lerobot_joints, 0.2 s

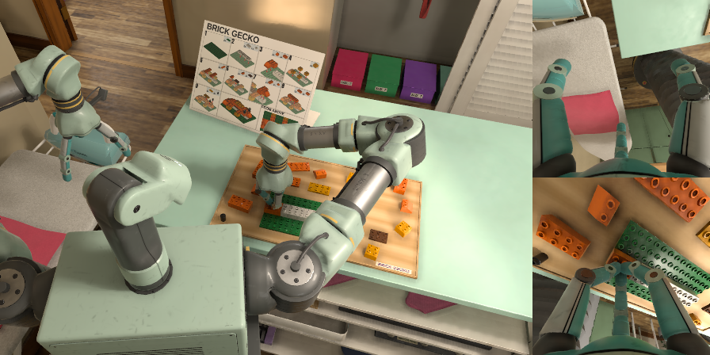R joints 101 47 -115 121 -117 85 -23, 417 -223 50, 1 0 -100, -32 -95 0, 0, tips 0 -8 147, 6 3 146, -6 3 146. L joints 108 45 -89 109 -116 122 -67, 449 219 235, 0 0 -100, 0 -100 0, 142, tips 0 82 147, 71 -41 147, -71 -41 147. Torso joints 373. Base. Camera -279 -141 970, 65 -6 -76, -7 -100 2
{"right_j1.pos": 101.0, "right_j2.pos": 47.1, "right_j3.pos": -115.3, "right_j4.pos": 120.8, "right_j5.pos": -117.3, "right_j6.pos": 84.5, "right_j7.pos": -23.0, "right_grip.pos": 0, "right_thumb_x.pos": 0.0, "right_thumb_y.pos": -8.0, "right_thumb_z.pos": 146.7, "right_index_x.pos": 6.1, "right_index_y.pos": 2.9, "right_index_z.pos": 146.2, "right_middle_x.pos": -5.8, "right_middle_y.pos": 2.9, "right_middle_z.pos": 146.2, "left_j1.pos": 107.9, "left_j2.pos": 45.1, "left_j3.pos": -89.4, "left_j4.pos": 108.9, "left_j5.pos": -115.7, "left_j6.pos": 121.9, "left_j7.pos": -67.0, "left_grip.pos": 100, "left_thumb_x.pos": 0.0, "left_thumb_y.pos": 82.0, "left_thumb_z.pos": 146.6, "left_index_x.pos": 71.1, "left_index_y.pos": -41.0, "left_index_z.pos": 146.5, "left_middle_x.pos": -71.1, "left_middle_y.pos": -41.0, "left_middle_z.pos": 146.5, "t1.pos": 373.4, "forward.pos": 0.0, "left.pos": 0.0, "turn_left.pos": 0.0}

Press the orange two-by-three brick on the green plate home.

{"right_j1.pos": 99.8, "right_j2.pos": 46.7, "right_j3.pos": -115.8, "right_j4.pos": 120.2, "right_j5.pos": -117.6, "right_j6.pos": 83.6, "right_j7.pos": -22.9, "right_grip.pos": 0, "right_thumb_x.pos": 0.0, "right_thumb_y.pos": -2.6, "right_thumb_z.pos": 144.5, "right_index_x.pos": -0.2, "right_index_y.pos": -0.3, "right_index_z.pos": 143.6, "right_middle_x.pos": 0.5, "right_middle_y.pos": -0.3, "right_middle_z.pos": 143.6, "left_j1.pos": 107.9, "left_j2.pos": 44.9, "left_j3.pos": -89.5, "left_j4.pos": 108.3, "left_j5.pos": -115.7, "left_j6.pos": 122.0, "left_j7.pos": -67.3, "left_grip.pos": 100, "left_thumb_x.pos": 0.0, "left_thumb_y.pos": 82.0, "left_thumb_z.pos": 146.6, "left_index_x.pos": 71.1, "left_index_y.pos": -41.1, "left_index_z.pos": 146.5, "left_middle_x.pos": -71.1, "left_middle_y.pos": -41.0, "left_middle_z.pos": 146.5, "t1.pos": 372.6, "forward.pos": 0.1, "left.pos": 0.1, "turn_left.pos": 0.0}
